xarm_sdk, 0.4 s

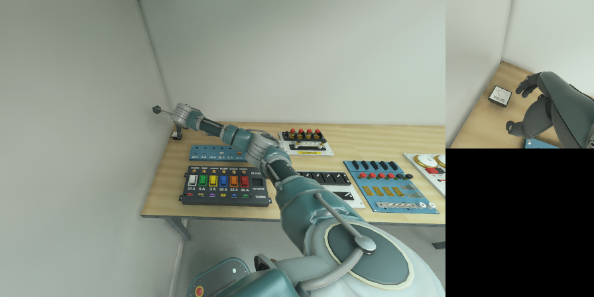R 733 -72 87, 15 27 -95, 87 -49 0, 55, tips 15 12 124, 24 81 125, 6 82 125, -10 40 66, -21 39 60. Base. Camera 126 -35 607, 60 -27 -75, -41 -91 0
arm.set_servo_cartesian([733.5, -72.5, 87.4, 180.0, -18.1, 60.6])
arm.set_gripper_position(488)
arm.move_thumb(15.3, 11.6, 124.3)
arm.move_index(23.7, 81.3, 125.4)
arm.move_middle(6.0, 82.1, 125.0)
arm.move_ring(-9.7, 40.1, 66.1)
arm.move_little(-21.3, 38.8, 59.7)
base.move(0.0, 0.0, 0.0)

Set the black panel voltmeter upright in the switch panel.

arm.set_servo_cartesian([785.1, -53.9, 58.3, 179.5, -21.6, 61.0])
arm.set_gripper_position(491)
arm.move_thumb(15.4, 11.3, 124.3)
arm.move_index(23.6, 81.0, 125.4)
arm.move_middle(6.0, 82.3, 125.0)
arm.move_little(-20.6, 38.8, 59.3)
